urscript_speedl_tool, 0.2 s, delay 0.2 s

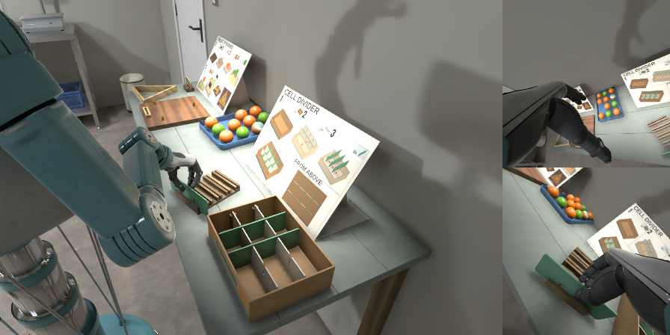R -188 553 719, 4 100 5, 71 -7 70, 13, tips 15 33 124, 21 61 125, 4 61 125. L -246 30 854, 0 100 0, -58 0 -81, 96, tips 15 12 123, 21 -106 124, 4 -106 125. Base. Camera 623, 0 56 83, 100 0 0

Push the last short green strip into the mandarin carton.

speedl(in_tool([0.000, -0.001, 0.003, 0.00, 0.00, 0.00]), a=5) # right
rq_move(220) # right
set_thumb([0.000, 0.000, 0.000]) # right
set_index([0.000, 0.000, 0.000]) # right
set_middle([0.000, 0.000, 0.000]) # right
speedl(in_tool([0.000, 0.000, 0.000, 0.00, 0.00, 0.00]), a=5) # left
rq_move(0) # left
set_thumb([0.000, 0.000, 0.000]) # left
set_index([0.000, 0.000, 0.000]) # left
set_middle([0.000, 0.000, 0.000]) # left
set_base([0.000, 0.000, 0.00])
